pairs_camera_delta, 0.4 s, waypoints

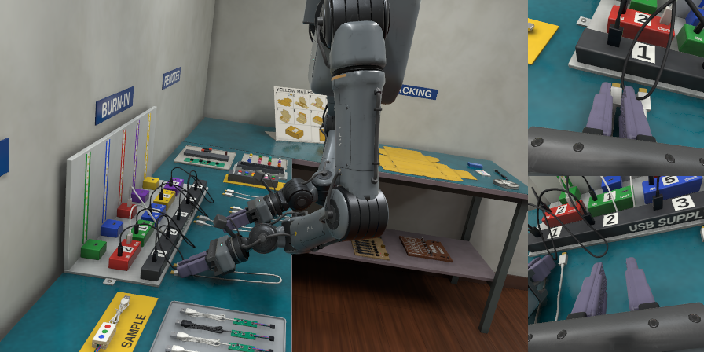R -101 131 1355, -92 39 1, -7 -19 98, 27. L -190 221 1204, -93 36 10, -2 -31 95, 15. Base. Camera 605, 14 -94 -30

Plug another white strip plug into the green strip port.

R: position x=-1 y=+10 z=-19 rotation rx=+1.5 ry=-0.3 rz=+0.1 | L: position x=+12 y=-9 z=-8 rotation rx=+0.0 ry=+0.5 rz=+0.2 grip=-15 | base forward=+0 left=+0 turn_left=+0.0
